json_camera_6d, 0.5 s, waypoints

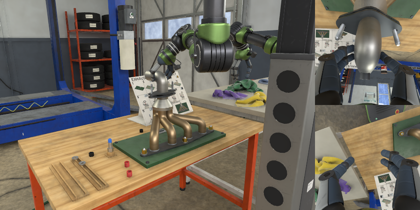R 445 -152 1235, 1 97 25, -88 13 -45, 62, tips 0 -40 145, 12 39 146, -12 39 147. L 8 -129 1114, -30 72 63, -79 18 -58, 53, tips 0 34 145, 12 -35 146, -12 -36 147. Base. Camera 453, -1 -97 -25
{"right": {"position": [0.445, -0.152, 1.235], "rotation": [0.471, 0.215, -0.855, -0.882, 0.127, -0.454], "gripper": 0.062, "thumb": [0.000, -0.040, 0.145], "index": [0.012, 0.039, 0.146], "middle": [-0.012, 0.039, 0.147]}, "left": {"position": [0.008, -0.129, 1.114], "rotation": [0.530, 0.674, -0.514, -0.793, 0.179, -0.583], "gripper": 0.053, "thumb": [0.000, 0.034, 0.145], "index": [0.012, -0.035, 0.146], "middle": [-0.012, -0.036, 0.147]}, "base": [0.000, 0.000, 0.000]}

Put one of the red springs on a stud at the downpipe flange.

{"right": {"position": [0.445, -0.153, 1.235], "rotation": [0.470, 0.216, -0.856, -0.882, 0.126, -0.453], "gripper": 0.062, "thumb": [0.000, -0.040, 0.145], "index": [0.012, 0.039, 0.147], "middle": [-0.012, 0.039, 0.147]}, "left": {"position": [0.013, -0.158, 1.078], "rotation": [0.539, 0.666, -0.516, -0.787, 0.180, -0.589], "gripper": 0.067, "thumb": [0.000, 0.042, 0.146], "index": [0.012, -0.042, 0.146], "middle": [-0.012, -0.042, 0.147]}, "base": [0.000, 0.000, 0.000]}
